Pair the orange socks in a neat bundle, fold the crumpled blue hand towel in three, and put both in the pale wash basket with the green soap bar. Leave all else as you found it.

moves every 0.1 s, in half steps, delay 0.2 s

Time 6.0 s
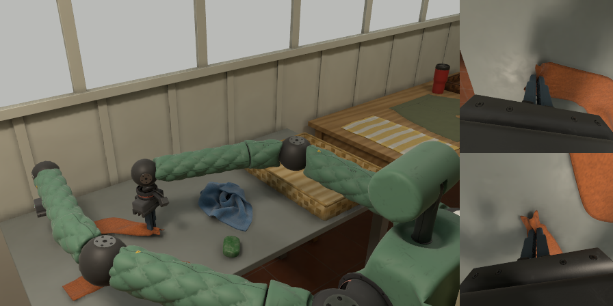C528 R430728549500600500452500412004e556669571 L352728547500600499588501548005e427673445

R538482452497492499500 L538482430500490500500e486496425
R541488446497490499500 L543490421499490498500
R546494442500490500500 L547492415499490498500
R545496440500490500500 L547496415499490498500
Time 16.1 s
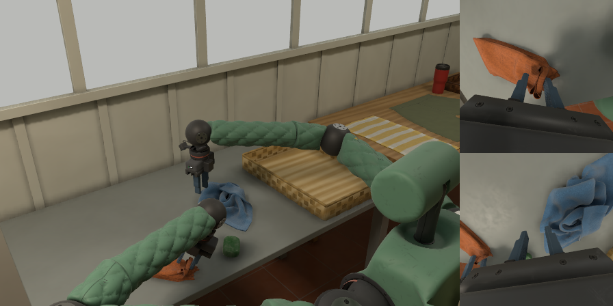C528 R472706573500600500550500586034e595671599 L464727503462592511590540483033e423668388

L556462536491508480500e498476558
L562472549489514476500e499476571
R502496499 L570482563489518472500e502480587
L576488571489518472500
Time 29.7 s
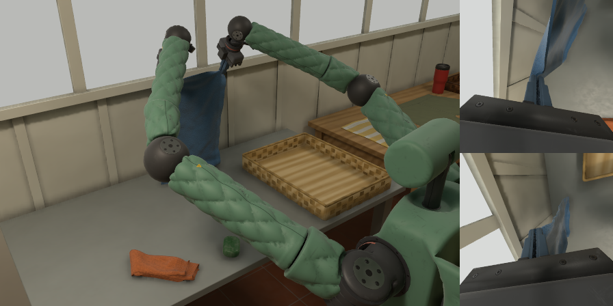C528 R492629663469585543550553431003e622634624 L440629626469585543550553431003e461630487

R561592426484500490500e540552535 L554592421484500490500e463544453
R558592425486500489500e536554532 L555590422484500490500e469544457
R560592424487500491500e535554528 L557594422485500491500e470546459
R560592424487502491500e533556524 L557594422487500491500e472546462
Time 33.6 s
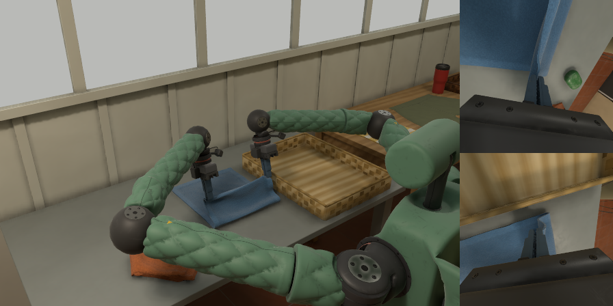C528 R532716610517595475555470422003e647677642 L478715573517596476555470422003e442664462

R472546546486502489500e445528490 L471548542485502491500
R473550543484502490500e440530488 L473548541485502491500e522530582
R475548542486500489510e441510485 L474548540485500491510e528512580
R484528527e453500488 L483528525490500493500e523500560
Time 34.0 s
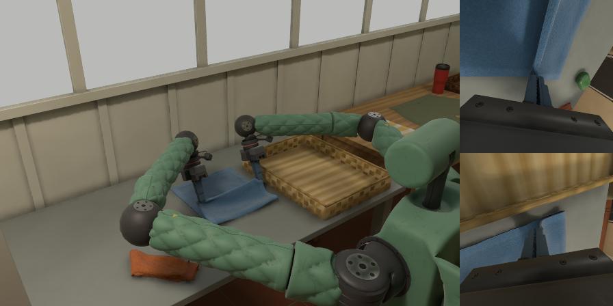C528 R525725620525590465551457426003e638678641 L470724583525591465552458426003e444669476

R496506511497500499518e473500493 L494506507497500499523
Re483508497 L502494499
R500490504 L500488504
R488470521506500504500 L488468521504500505500
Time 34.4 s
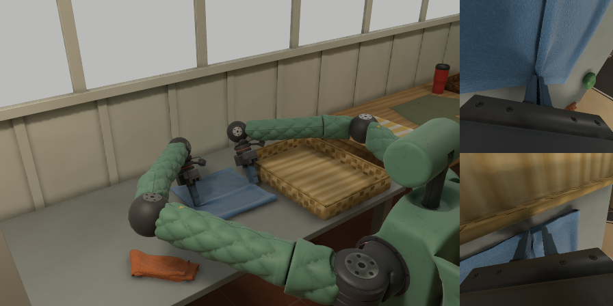C528 R521732626530586458549449429027e632678639 L466732589529586459549449429003e447669484

R474446540512500508500 L474444540510500508524
R464432556518500511500e462464484 L464432556517500512500
R456440566523500516504e459462481 L457438566523500516504
R446452579530498522500e457468482 L449452580530500522500e528478547
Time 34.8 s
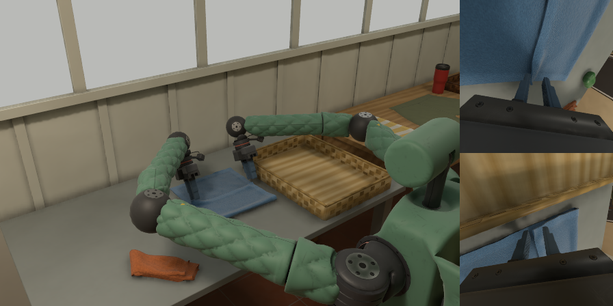C528 R518727631527588462550453427026e630675638 L463726593526589462551454427027e448667486

R437462594538498526508e459474481 L437460593537500527503e526480543
R430470602542500529500e457482482 L433470603542500529500e525490546
R432476601539500528500e456488480 L434474601540498530500e523500546
R456484568526498519500 L456484566527500521500e517508538
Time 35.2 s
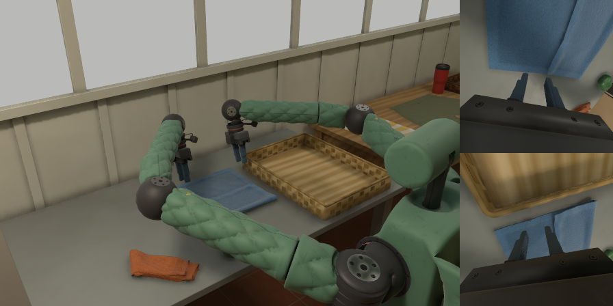C528 R507717647514597480556476421034e625666635 L452716609513597480556476420034e452660492

R485494525512498508500 L485492525
hold
L504496498
hold
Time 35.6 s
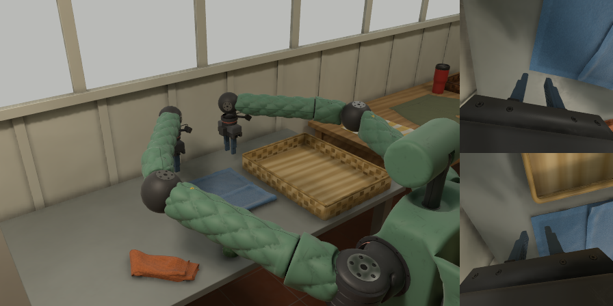C528 R497714661501600499558498419034e621663633 L442713623500600499558499418034e454659496

hold
R502498499 L502498499
L501498497
hold
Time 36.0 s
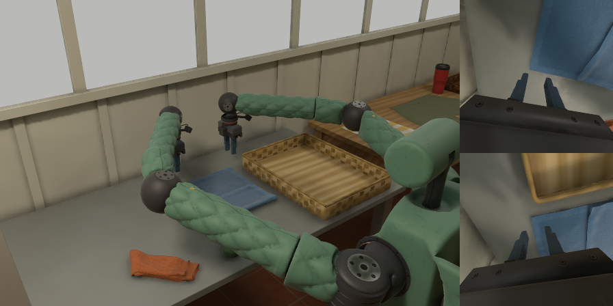C528 R497714660501600499558499419034e621662633 L442713623499600499558500418034e454659496

hold
R502496499
hold
R500514500501502502500 L501512502
R497542499 L499544503
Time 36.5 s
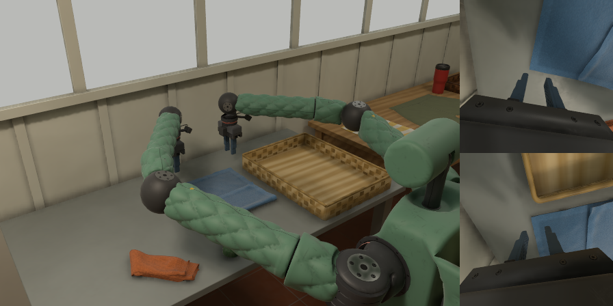C528 R497714660501600499558499419034e621662633 L442713622499600499558500418034e454659496

R496564500501504502500 L497566503502502499500e502544523
R496570500 L495570504e503544525
R497558499 L497558503502502499500e504540524
R501550497500502500500 L501550502
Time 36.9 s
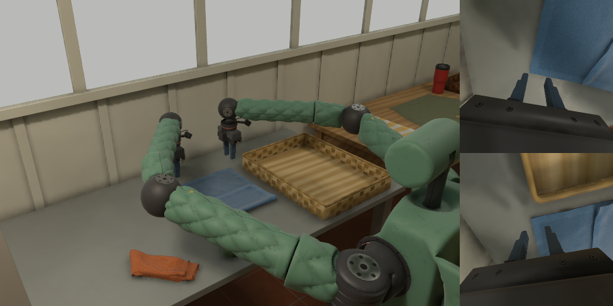C528 R496721660500600500557500418034e621667634 L441721623500600500557500418034e454663496

R502542499 L502542499
R502536499 L502538499
R502526499500500500491 L504524498500500500492
R505510496 L505508496
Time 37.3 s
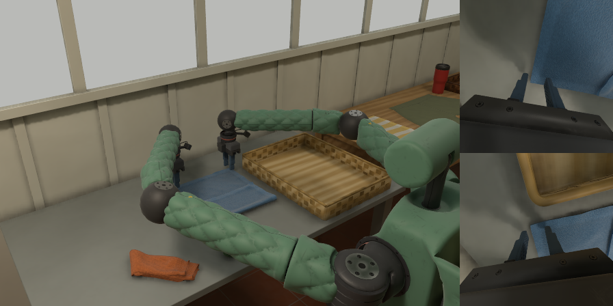C528 R495733660500600500556500417034e620673634 L440733624500600500556500417034e453668497

R506506493501500502483 L507506492500500500483
R507506492e490508498 L507504492
R506506493500500500491 L506504495500500500493
R507506492 L507504492
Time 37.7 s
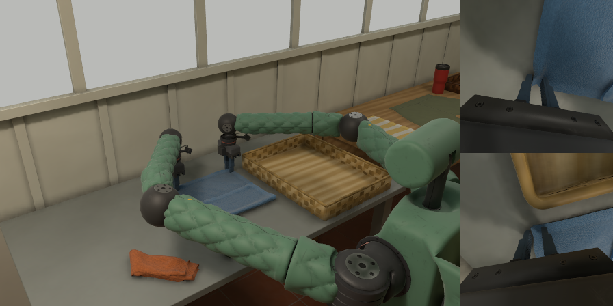C528 R496736660500600500556500417018e621675635 L441736623500600500556500417017e452670496

R507506492500500500495 L507504492498500501495
R508506490500500500495 L507504492498500501495
L506504493
hold
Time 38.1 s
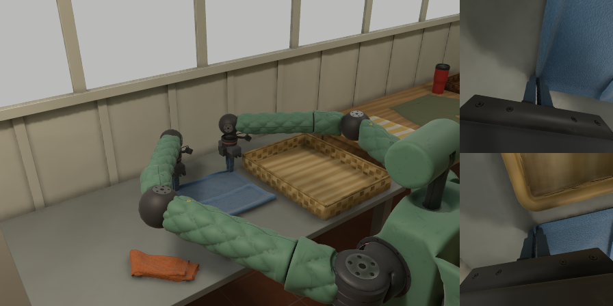C528 R497736658500600500555500417004e622673635 L442736622500600500557500418005e452670495

R509486487 L509486487
R522452470500500500490 L522452472500502500490e498480490
R532424455 L533424456e493466475
R540412447 L538410448e491466467
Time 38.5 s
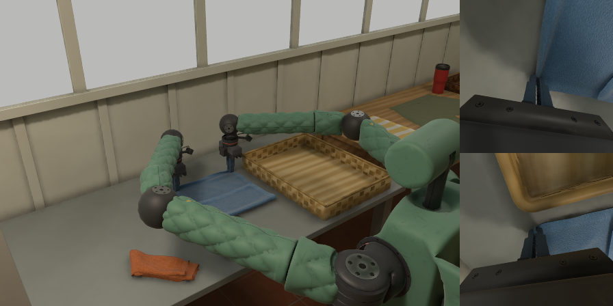C528 R497735657500600500555500417004e623673635 L443735621500600500557500418005e451670494

R542424442503500501500 L542426443503500503500e488476459
R543440439507500506500 L544442443507500506500e486480449
R547452430512500508500 L547454435512500508500e481484434
R552464426516500510500 L552464430516500510500e480490428
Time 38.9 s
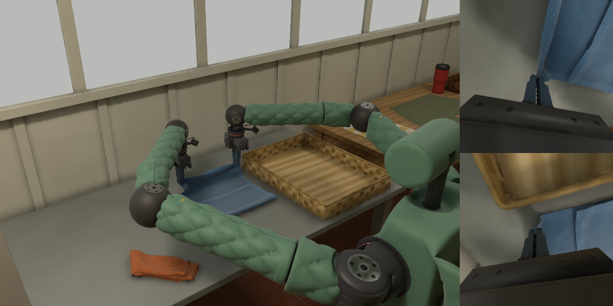C528 R504720647499600501555502417003e632664637 L450720611499600501556502417004e448661483

R554474421519500513500 L554474425519500513500e480496421
R555486422520500515500 L556484424520500515500e483500424
R550498427519500513500 L552498430519500513500e486504430
R546512433518500511500 L548510436518500511500
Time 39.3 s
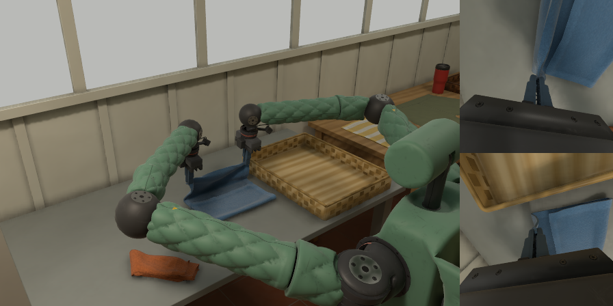C528 R514713632491599513555516418003e645657639 L460713597491599513555515418004e444657464

R542524442516500510500 L541522444516500510500
R538538448516500510500 L537536450516500510500
R534542454516500510500e511512504 L535542456514500511500
R532546455516500510500 L533544456514500511500
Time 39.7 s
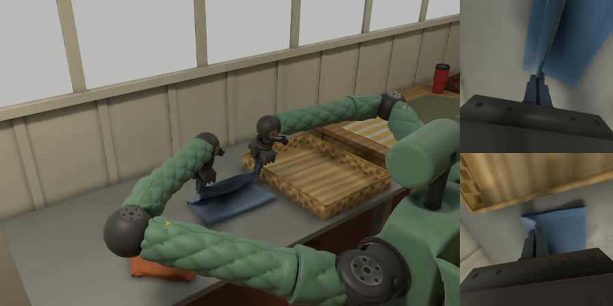C528 R524715618482595526552532421003e655656640 L470715583482595526553531421004e441658449

R532548455516500510500 L533544456516500510500
R532550455516500510500 L533546456516500510500
R524536465512500508500 L526536466513500509500
R514516483
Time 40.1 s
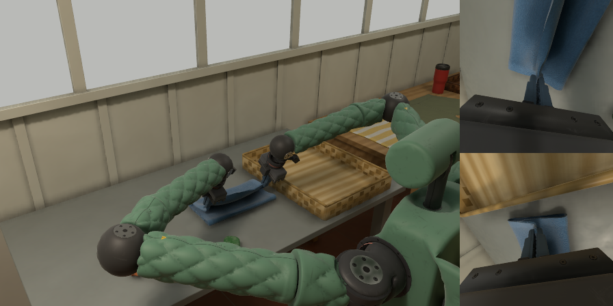C528 R531725608475590537549545425003e658658641 L476724574475590536550544426004e439663439

R505502496 L505502498
L503498501e501498511
Le501494508
hold
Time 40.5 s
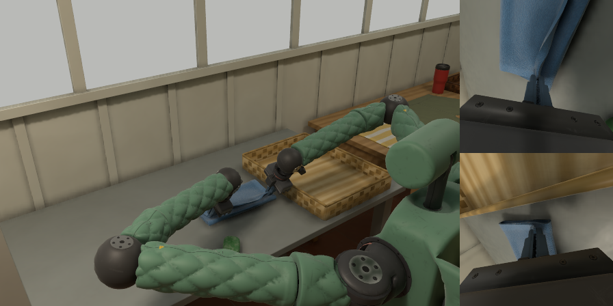C528 R534730604472587542548550428003e658660641 L480730569471587541548550428004e439667436

hold
hold
hold
R504498500501500502510 L502496499500500500510
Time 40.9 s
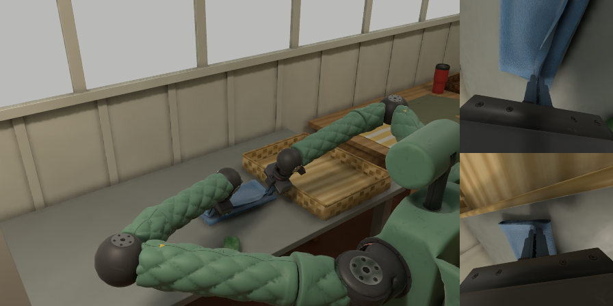C528 R534730604472587541548550428003e657660641 L480730569471587541549550428004e439666436

R506496499501498502523 L501496497501500502523
hold
R507490497 L504492494498500501500
R514466483494500496500e504486498 L514466483494500496500
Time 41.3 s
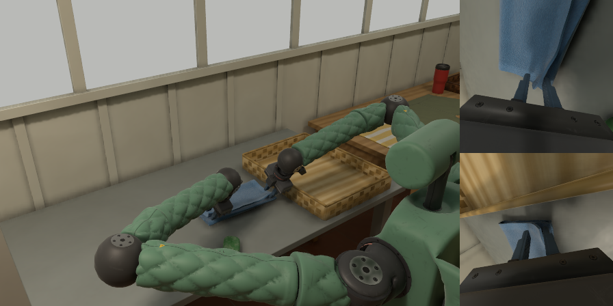C528 R534730604471586541548550428026e658660641 L479730569471586541548550428027e439666435

R523440470488500492505e508468494 L522440470488500492504
R521432473481500487500 L521432473481500487500
R513444485475500483515 L513442485475500483516
R498458505462500474500 L498458505462500474500
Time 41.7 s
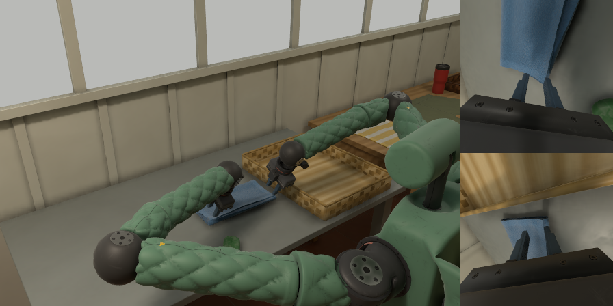C528 R537722600474589537550545426031e660656640 L482722565474590536550544426031e440662434

R490472518454500471500 L490472518455500468500
R491486515466500478500 L494484516468500477500
R500492504
hold
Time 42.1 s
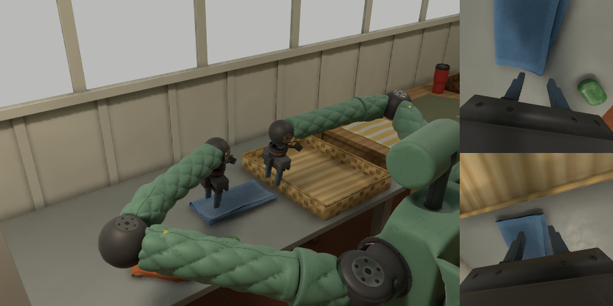C528 R536714601492599511555513418046e659655640 L481714567492599511555513418047e441657441

hold
R502498499
hold
R500502504 L500500504
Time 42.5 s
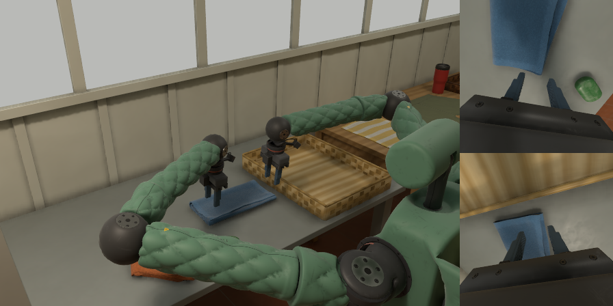C528 R536714601494599509556511418046e658655640 L481714566493599509556511418047e441657443

R500502504
L503498501
hold
hold
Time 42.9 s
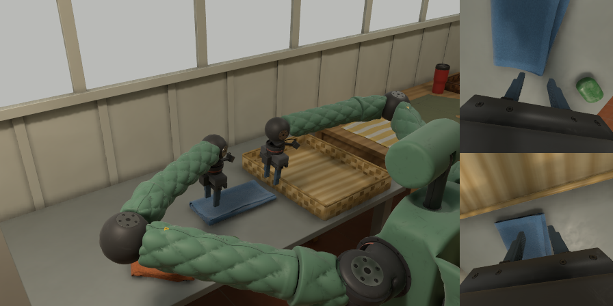C528 R536715602494599509555511418046e658656640 L481714567493599509556511418047e441657444

L502496499
R502502499 L502500499
R501526497e490514502 L504526498500502500500
R503552497500502500500 L504552498e495522509
R503564497500504500500 L503564497499502498500e494530511
R502556499500504500500 L504556498499502498500e494528511
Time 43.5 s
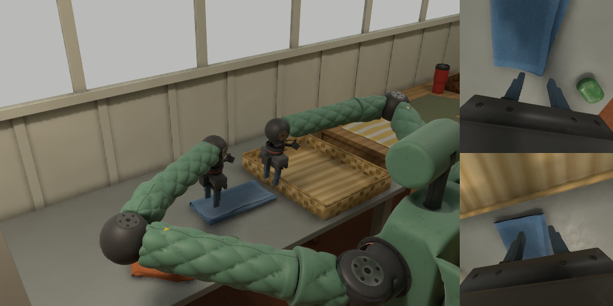C528 R536716602493599509556511418046e657656640 L481716567493599509555511417047e441658444

R502548499 L505552498e494528511
R501544497 L504544498502502499500e497524512
R503536497 L504536498
R502530499500500500489 L502528499500500500488
